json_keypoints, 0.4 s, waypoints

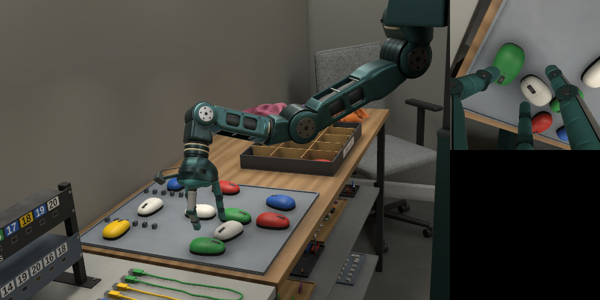R 327 547 92, 3 -10 -99, 43 -90 10, 71, tips 0 -47 152, 36 21 164, -38 22 164. Base. Camera -640 1422 701, 67 -67 -32, -72 -69 -7
{"arm": {"points": [322.7, 558.7, 211.6, 307.1, 588.4, 87.6, 346.1, 506.1, 96.8], "thumb": [0.0, -46.6, 152.4], "index": [36.2, 20.9, 164.0], "middle": [-37.9, 21.9, 164.1]}, "base": [0.0, 0.0, 0.000]}

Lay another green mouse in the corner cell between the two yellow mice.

{"arm": {"points": [301.1, 574.1, 184.3, 287.6, 604.6, 60.3, 323.5, 521.3, 69.5], "thumb": [0.0, -46.1, 152.0], "index": [35.8, 20.8, 164.0], "middle": [-38.9, 20.9, 164.1]}, "base": [0.1, 0.0, 0.000]}
